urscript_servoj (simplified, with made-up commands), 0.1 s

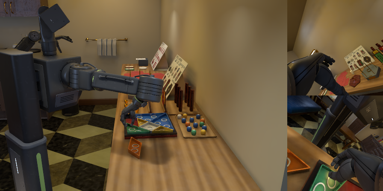R joints 84 76 -105 124 114 -70 -89, 310 -238 64, 2 -3 -100, -61 79 -4, 14, tips 12 26 105, 20 52 105, 5 53 105, -8 34 55, -18 33 50. L joints 140 114 -97 119 107 -57 -11, 403 436 393, 60 -22 -77, -72 26 -64, 81, tips 13 10 103, 18 -89 104, 3 -90 105, -11 -90 102, -24 -88 86. Torso joints 688. Base. Camera -520 -1099 606, 70 64 -31, 67 -74 0
right: servoj([1.4707, 1.3338, -1.8274, 2.1699, 1.9830, -1.2229, -1.5604])
right: rq_move(210)
right: set_thumb([0.012, 0.026, 0.105])
right: set_index([0.020, 0.052, 0.105])
right: set_middle([0.005, 0.053, 0.105])
right: set_ring([-0.008, 0.034, 0.055])
right: set_little([-0.018, 0.033, 0.050])
left: servoj([2.4425, 1.9901, -1.6966, 2.0776, 1.8635, -1.0014, -0.1907])
left: rq_move(0)
left: set_thumb([0.013, 0.010, 0.103])
left: set_index([0.018, -0.089, 0.104])
left: set_middle([0.003, -0.090, 0.105])
left: set_ring([-0.011, -0.090, 0.102])
left: set_little([-0.024, -0.088, 0.086])
set_torso([0.688])
set_base([0.000, 0.000, 0.0000])

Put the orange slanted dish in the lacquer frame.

right: servoj([1.4702, 1.3421, -1.8279, 2.1739, 1.9826, -1.2227, -1.5655])
right: rq_move(209)
right: set_index([0.020, 0.053, 0.105])
right: set_middle([0.005, 0.054, 0.105])
left: servoj([2.4436, 1.9925, -1.6903, 2.0861, 1.8605, -1.0043, -0.1834])
set_base([-0.030, -0.029, -0.0001])
